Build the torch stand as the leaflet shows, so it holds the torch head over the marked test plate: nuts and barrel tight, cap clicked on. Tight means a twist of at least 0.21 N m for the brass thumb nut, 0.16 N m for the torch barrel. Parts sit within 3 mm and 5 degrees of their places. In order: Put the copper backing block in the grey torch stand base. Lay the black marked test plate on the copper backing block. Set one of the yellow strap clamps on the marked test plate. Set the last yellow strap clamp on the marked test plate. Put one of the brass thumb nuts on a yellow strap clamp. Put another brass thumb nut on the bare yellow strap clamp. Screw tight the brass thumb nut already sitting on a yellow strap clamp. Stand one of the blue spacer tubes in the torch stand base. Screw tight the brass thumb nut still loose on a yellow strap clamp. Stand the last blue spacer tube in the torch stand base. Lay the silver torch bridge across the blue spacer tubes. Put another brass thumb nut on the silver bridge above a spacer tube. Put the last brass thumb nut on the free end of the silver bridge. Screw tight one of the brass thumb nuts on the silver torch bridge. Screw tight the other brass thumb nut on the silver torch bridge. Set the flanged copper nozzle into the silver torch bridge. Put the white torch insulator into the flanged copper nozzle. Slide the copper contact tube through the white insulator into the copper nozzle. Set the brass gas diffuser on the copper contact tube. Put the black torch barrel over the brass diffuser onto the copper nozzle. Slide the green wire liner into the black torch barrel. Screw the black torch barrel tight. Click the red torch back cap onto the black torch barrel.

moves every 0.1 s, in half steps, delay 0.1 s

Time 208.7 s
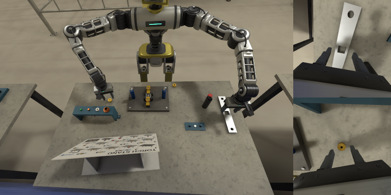C557 R424692378500600500402500478050e391604433 L616691345500600500400500504066e618614413

hold
hold
hold
L503516500
L503530500
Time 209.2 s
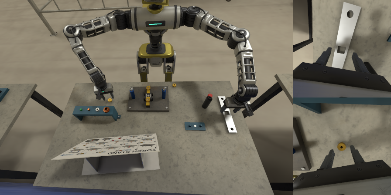C557 R424692378500600500402500478050e391604433 L616692345500600500400500505066e618614413

L501536501
L500532500
L500522500
hold
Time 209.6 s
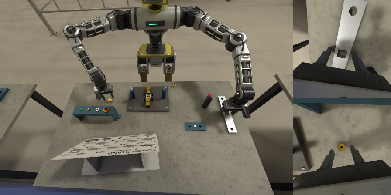C557 R424692378500600500402500478050e391604433 L616699345500600500400500505066e616617412

hold
L500500500500500500460
L501500499500500500460
L500500500500500500460
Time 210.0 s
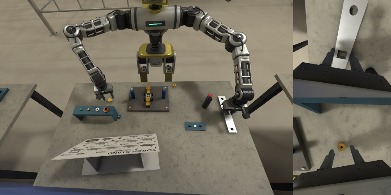C557 R424692378500600500402500478050e391604433 L616700345500600500400500505043e616618412

L499500499500500500490
L499500499500500500490
L499500499500500500490
hold
L500500500
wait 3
L500484500
L500462500
L493426502500502500500
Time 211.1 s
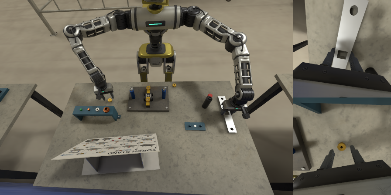C557 R424692378500600500402500478050e391604433 L616700345500600500400500505044e616618412

L480398504500506500500
Re501500499 L457392510499516501500e521444519
L432404517500524500500e515450516
L412422524500532500500e509464511
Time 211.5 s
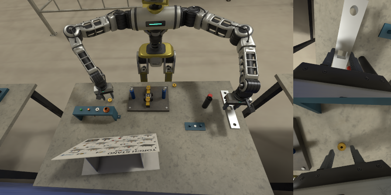C557 R424692378500600500402500478050e391604433 L612681346500600500401500510044e620608416

L400436526500538500500e502472504
L393442528501540501500e494472498
L390444528501540501500e485472487
L388450530501540501500e479476481
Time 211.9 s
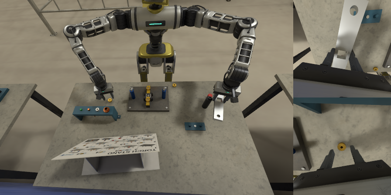C557 R424692378500600500402500478050e391604433 L592666352500600500407500536044e621601417

L388454530500540500500e473478476
L386462530500540500500e466482470
L383470530500542500500e458482466
L382480531501544501500e452486463
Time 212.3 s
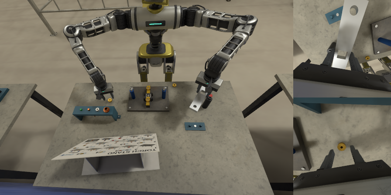C557 R424692378500600500402500478050e391604433 L568657358500600500421500562044e615597412

L383486530501544501500e444486461
L383492530500542500500e437488460
L383498533499542501500e431494460
L383506533499542501500e424498462
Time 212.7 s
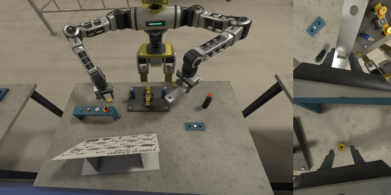C557 R424692378500600500402500478050e391604433 L543654365501600500445500584044e603594403

L383510530500542500500e417502464
L383516530500542500500e407508466
L384518531501542501500e406508473
L390520531500540503500
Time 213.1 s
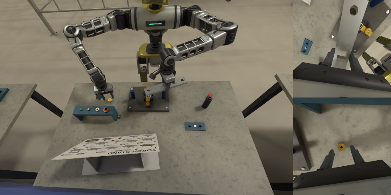C557 R424692378500600500402500478050e391604433 L518657372501600500474500597044e585594396

L398518528499538501500
L423514520500528500500
L451508513500518500500
L479502506
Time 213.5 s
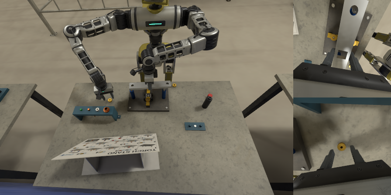C557 R424692378500600500402500478050e391604433 L498661377500600500499500600044e566597393

hold
hold
hold
hold
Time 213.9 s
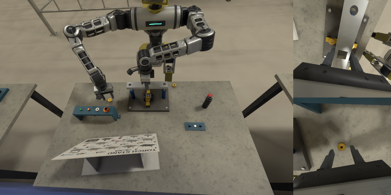C557 R424692378500600500402500478050e391604433 L494662378500600500504500600044e564598393

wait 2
R501514499500504500500 L501508499
R503528497499508501500e502520494 L501518499500502500500
R503532497 L501530499
R501528499500502500500 L500532500
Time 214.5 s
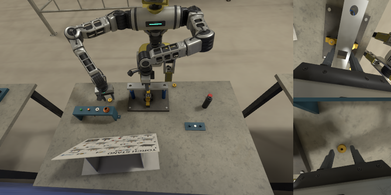C557 R425696377500600500402500482050e391606432 L494665378500600500505500600044e564599393

R500518500 L499528501
R499508501500500500460 L499520501
R499502501500500500460 L500516500
R501500501500500500461 L500512500
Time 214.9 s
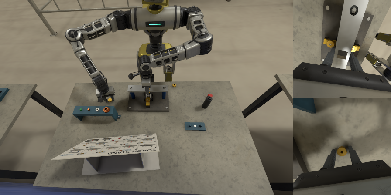C557 R425699377500600500402500482039e392608431 L494670378500600500505500600044e563602392

L500506500
R500500500
hold
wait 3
L500502500500500500510
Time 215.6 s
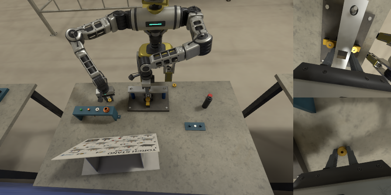C557 R425699377500600500402500482028e392608431 L494672378500600500505500600044e563603392

L500502500500500500509
hold
hold
R501492501 L501490501
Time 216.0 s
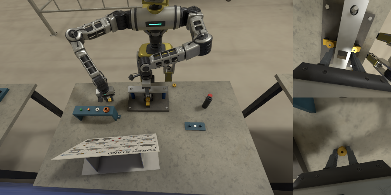C557 R425699377500600500402500482028e392608431 L494672378500600500505500600053e563603392

R503476500500496500500 L501476501
R508454499500478500500 L510454506500490500500
R520434502500448500500 L529432515500472500500
R533430502500422500500 L553430528500450500497
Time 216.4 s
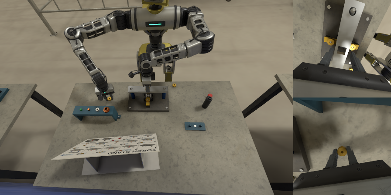C557 R426693377500600500404500471028e391607432 L495666379500600500499500600053e564601392

R538436502500408500500 L575448542500430500500
R538444502500402500500e507476493 L590484550500416500500e592468520
R540448503500400500500 L593522552500412500500e592486523
R540452503501400501500 L590552553503416500500e582508522
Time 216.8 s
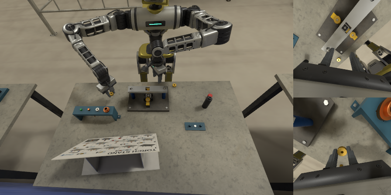C557 R433680378500600499437499422028e391602432 L509657387500600499456501590050e581592395

R538456502501400501500 L584572547503422500500
R540458500501400499500 L575582542501428499500
R538462502501400499500 L569588540501432499500
R538464502500400500500 L563588537500438500500
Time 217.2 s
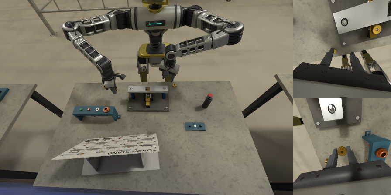C557 R442670378500600500516500401028e394598430 L529673398500600500411500545050e597596400

R541466502500400500500e515486484 L559586533500444500500
R540470503500400500500e519482482 L547570525500456500500
R538476502500400500500 L532550518500470500500
R538480502500400500500 L518528510500484500500
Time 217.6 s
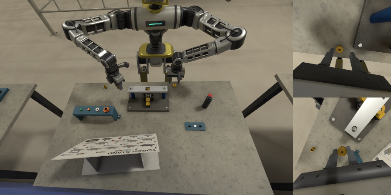C557 R451663379500600500578500438028e397595426 L541690404500600500400500509050e607606404

R538482502500400500500 L507510504500494500500
R538484502500400500500 L501502501
R538486502500400500500e520492480
R540492503501400501500e521490479
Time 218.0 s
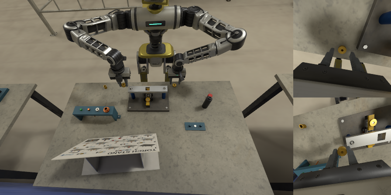C557 R459659379500600500600500507028e401594422 L542692405500600500400500504050e609609406

R540496503500400500500e526494477
R533506502500416500500
R521518500500444500500
R508520499500472500500
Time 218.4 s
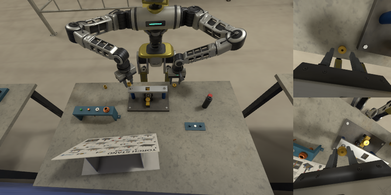C557 R467659380500600500574500567028e405593417 L542692405500600500400500504050e608609405

R503510500500490500500
hold
hold
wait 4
R499508499 L500514500500494500500
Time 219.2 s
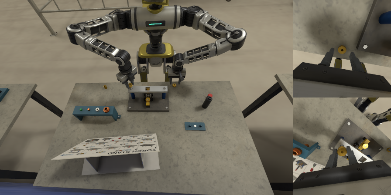C557 R468661380500600500569500572028e406595416 L542692405500600500400500505050e608609405

R500516497 L499528499500490500500
R501518499 L500534500e490512494
R500516500 L500530500500498500500e491512495
R500514500 L500518500
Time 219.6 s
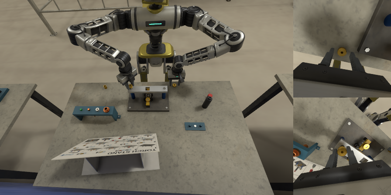C557 R467664379500600500569500572028e407596416 L542696405500600500400500500050e607611405

R500512500
L500502500
hold
hold
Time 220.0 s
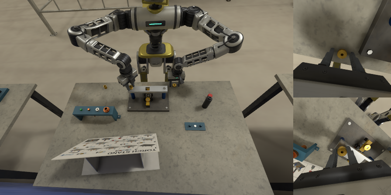C557 R468666379500600500569500572028e407597415 L542699405500600500400500500050e607613405

L500500500500500500460
L500500500500500500460
L500500500500500500460
L500500500500500500472
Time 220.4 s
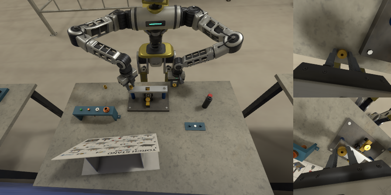C557 R468666379500600500569500572028e407597415 L542699405500600500400500500028e607613404

hold
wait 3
L500480500
L500454500
L499418499500498500500
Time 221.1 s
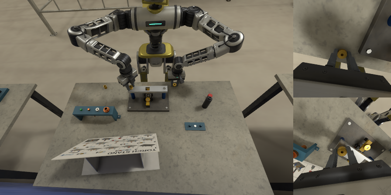C557 R468666379500600500569500572028e407597415 L542698405500600500400500500028e607612405

L498392496500494500500e511436512
L489380485501480499500
L477386472501458499500
L462414453501428499500
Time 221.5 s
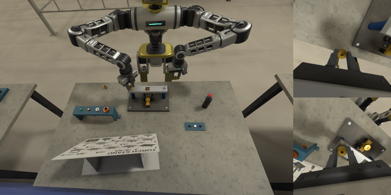C557 R468666379500600500569500572028e407597415 L540674403500600500401500489028e610600407

L449444437500404500500e452470473
L443462428500392500500e441472470
L444468427499392501500
L446476431499394501500
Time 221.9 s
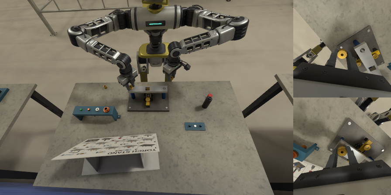C557 R468666379500600500569500572028e407597415 L530662389500600500432501427028e601592402

L451482435500402500500
L464500453500430500500
L480516474499460501500
L492518491499482501500
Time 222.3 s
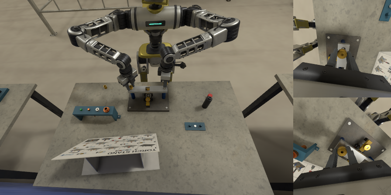C557 R468666379500600500569500572028e407597415 L521660378500600501486501401028e589591398

hold
hold
hold
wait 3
L499508501
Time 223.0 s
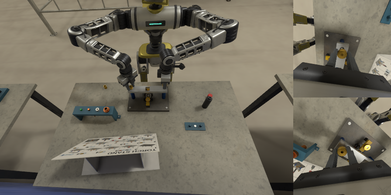C557 R468666379500600500569500572028e407597415 L520662377500600500490500400028e588592397

L499516501
L499518501
L499516499
L499514499
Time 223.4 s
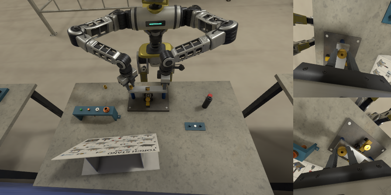C557 R468666379500600500569500572028e407597415 L520664377500600500490500400028e588593397

L500512500
hold
L500502500
hold
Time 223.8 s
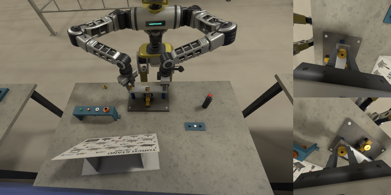C557 R468666379500600500569500572028e407597415 L520667377500600500490500400028e587594396

hold
R500500500500548500500
R500500500500598500500 L500502500500508500500
R500500500500618500500e504494498 L500502500500550500500
R500500500500620500500 L500502500500594500500
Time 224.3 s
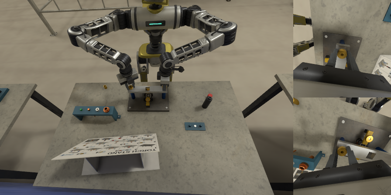C557 R468666379500600500594500534028e407597415 L520667377500600500484500401028e587594396

R500500500500620500500 L500502500500616500500
R500500500500620500500e503492500 L500502500500620500500e500504500
R500500500500620500500 L500502500500620500500
R500500500500620500500 L500502500500620500500
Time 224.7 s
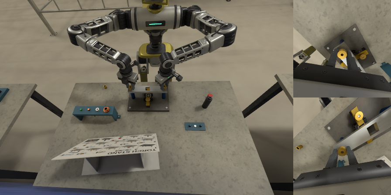C557 R468666379500600500586500449028e407596415 L520667377500600500416500446028e588596396

R500500500500620500500 L500502500500620500500
R500500500500620500500e503490500 L500502500500620500500
R501500499500620500500 L500502500500620500500
R501500499500620500500 L500502500500618500500
